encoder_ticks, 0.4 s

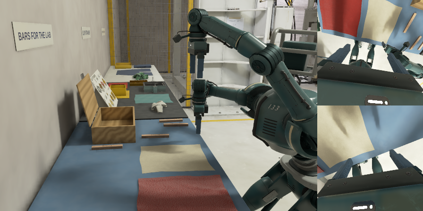R joints 90 54 -72 125 -80 104 -97, 354 -200 101, 1 0 -100, -19 -98 0, 108. L joints 145 -7 -114 40 -32 114 -131, 416 -20 401, 0 0 -100, 1 -100 0, 110. Torso joints 248. Base. Camera 663 1001 563, -9 -96 -28, -100 10 0
3075,2666,1227,3472,1143,3236,949,108,3700,1965,749,2501,1687,3350,555,110,248,0,0,2048

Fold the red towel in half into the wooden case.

3122,2513,1139,3370,1120,3189,1171,89,3717,2161,681,2820,1664,3183,740,88,248,0,0,2048
